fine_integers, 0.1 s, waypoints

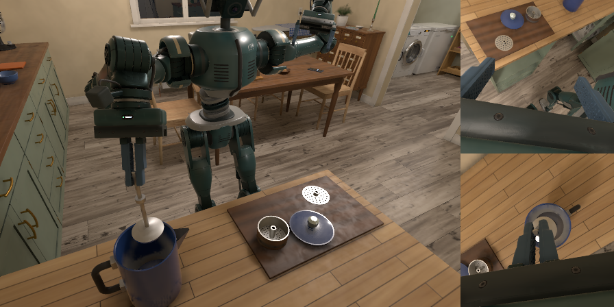R 606 -461 338, 46 -18 -87, -39 -92 -1, 7. L 254 230 445, 49 -56 -67, -70 -71 9, 110. Base. Camera 991 -479 637, -73 39 -57, 46 89 3
60643,-46063,33772,28915,-5902,7679,714,25436,22999,44532,23967,-9245,10095,11000,0,0,0

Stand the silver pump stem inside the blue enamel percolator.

60700,-46644,33122,28825,-6007,7733,36,25413,23009,44478,23966,-9247,10094,11000,44,61,0
